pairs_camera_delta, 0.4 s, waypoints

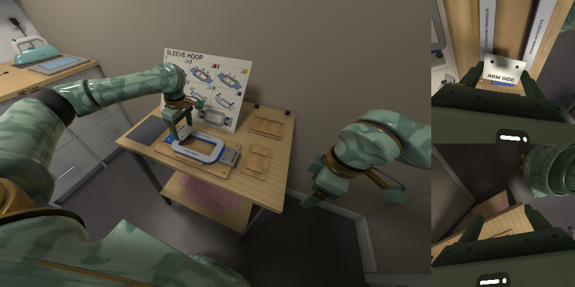R 265 129 397, 0 67 75, -64 57 -51, 88. L -131 -53 577, 1 66 75, -49 66 -57, 79. Base. Head 23 48. Camera 473, 0 -66 -75

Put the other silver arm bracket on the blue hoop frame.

R: position x=+1 y=+0 z=+0 | L: position x=-16 y=+8 z=+14 rotation rx=+0.0 ry=-3.4 rz=-3.0 grip=-9 | base forward=+0 left=+0 turn_left=+0.0
